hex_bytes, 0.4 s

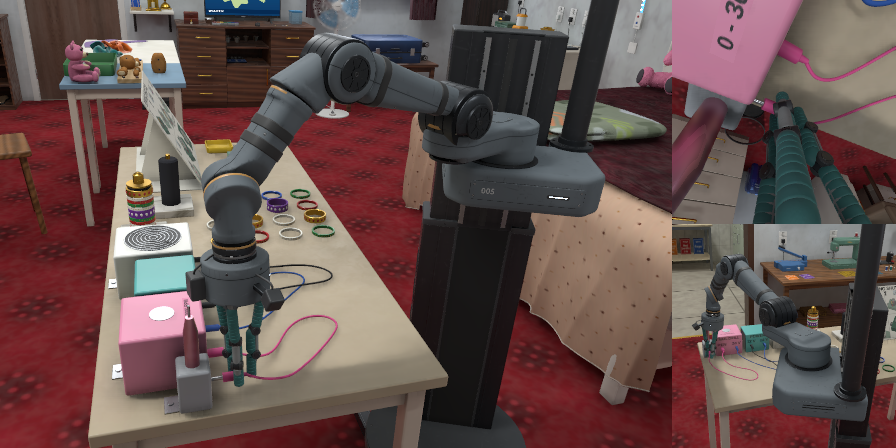R -121 607 724, 4 99 -10, 6 10 99, 18. Base. Camera 652, 2 43 90, 100 -5 0

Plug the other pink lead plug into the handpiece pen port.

8747DA8017FF811802FFF800800800
